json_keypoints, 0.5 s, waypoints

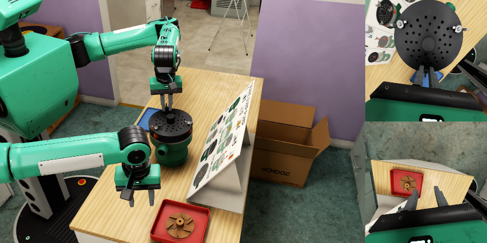R 687 -216 179, 1 0 -100, -86 -50 -1, 42. L 551 176 195, 1 1 -100, -83 -56 -1, 14. Base. Camera 1014 -631 873, -34 70 -63, 90 45 1
{"right": {"points": [685.8, -216.1, 298.6, 714.0, -200.2, 178.9, 660.1, -231.6, 178.3]}, "left": {"points": [549.9, 174.8, 315.3, 536.8, 166.0, 195.1, 564.6, 185.0, 195.4]}, "base": [0.0, 0.0, 0.000]}

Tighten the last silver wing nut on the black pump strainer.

{"right": {"points": [685.9, -216.2, 298.5, 714.1, -200.3, 178.8, 660.3, -231.7, 178.2]}, "left": {"points": [549.7, 174.6, 318.0, 524.2, 157.2, 197.7, 576.7, 193.2, 198.2]}}
